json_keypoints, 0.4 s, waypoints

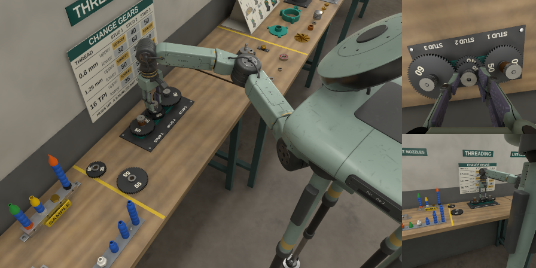R 818 129 91, 0 0 -100, -12 99 0, 39. Base. Camera -24 648 1015, 48 -44 -76, -68 -73 0
{"arm": {"points": [817.6, 129.3, 210.8, 821.1, 99.4, 90.9, 814.0, 158.5, 90.7]}, "base": [0.0, 0.0, 0.000]}

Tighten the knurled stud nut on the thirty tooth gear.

{"arm": {"points": [817.8, 129.4, 210.8, 820.6, 110.2, 90.9, 814.9, 147.6, 90.8]}, "base": [-0.2, 0.1, 0.000]}
